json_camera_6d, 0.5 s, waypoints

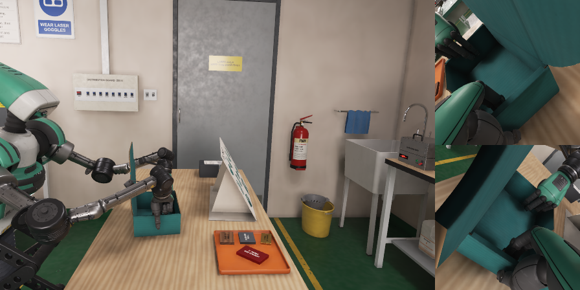R -211 278 1131, -1 99 15, -19 -15 97, 7, tips 15 34 125, 24 56 125, 6 56 125, -10 43 55, -22 41 51. L -245 258 1358, -4 96 28, -4 -28 96, 9, tips 16 -26 125, 22 -50 124, 6 -50 123, -10 -44 57, -22 -42 51. Base. Camera 546, 3 -98 -20
{"right": {"position": [-0.211, 0.278, 1.131], "rotation": [-0.983, 0.020, -0.185, -0.186, -0.150, 0.971], "gripper": 0.007, "thumb": [0.015, 0.034, 0.125], "index": [0.024, 0.056, 0.125], "middle": [0.006, 0.056, 0.125], "ring": [-0.010, 0.043, 0.055], "little": [-0.022, 0.041, 0.051]}, "left": {"position": [-0.245, 0.258, 1.358], "rotation": [-0.999, -0.027, -0.047, -0.037, -0.277, 0.960], "gripper": 0.009, "thumb": [0.016, -0.026, 0.125], "index": [0.022, -0.050, 0.124], "middle": [0.006, -0.050, 0.123], "ring": [-0.010, -0.044, 0.057], "little": [-0.022, -0.042, 0.051]}, "base": [0.000, 0.000, 0.000]}

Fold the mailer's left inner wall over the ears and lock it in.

{"right": {"position": [-0.209, 0.227, 1.117], "rotation": [-0.976, 0.003, -0.218, -0.216, -0.141, 0.966], "gripper": 0.024, "thumb": [0.015, 0.026, 0.124], "index": [0.023, 0.068, 0.125], "middle": [0.007, 0.067, 0.124], "ring": [-0.010, 0.042, 0.057], "little": [-0.021, 0.039, 0.054]}, "left": {"position": [-0.245, 0.236, 1.354], "rotation": [-0.998, -0.025, -0.050, -0.041, -0.269, 0.962], "gripper": 0.040, "thumb": [0.015, -0.013, 0.124], "index": [0.023, -0.073, 0.125], "middle": [0.006, -0.070, 0.124], "ring": [-0.010, -0.042, 0.062], "little": [-0.022, -0.040, 0.055]}, "base": [0.000, 0.000, 0.000]}
